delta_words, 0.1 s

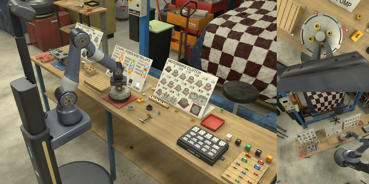R -135 994 1561, 0 94 34, 100 0 1, 18. Base. Camera 1099, 0 55 84, 100 0 0

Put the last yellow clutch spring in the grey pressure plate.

R right 0 open 15 B500500500
